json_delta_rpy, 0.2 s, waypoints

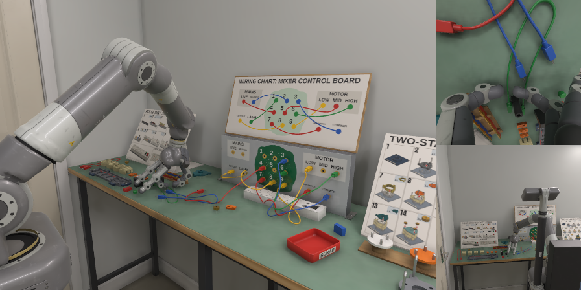R 612 277 10, -10 19 -98, -98 16 13, 16, tips 0 -21 158, 30 124 157, 0 18 160, -30 125 156. Base. Camera 47 -651 416, 65 73 -22, 75 -66 -1

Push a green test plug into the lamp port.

{"arm": {"position": {"x": 0.1, "y": 0.0, "z": -5.9}, "rotation": {"roll": 0.0, "pitch": 0.5, "yaw": -0.1}, "thumb": {"thumb_x": 0.0, "thumb_y": 0.1, "thumb_z": 0.9}, "index": {"index_x": 0.0, "index_y": 0.2, "index_z": -0.1}, "middle": {"middle_x": 0.0, "middle_y": -0.1, "middle_z": 0.1}, "ring": {"ring_x": 0.0, "ring_y": 0.8, "ring_z": -0.7}}, "base": {"forward": -0.3, "left": 0.0, "turn_left": 0.0}}
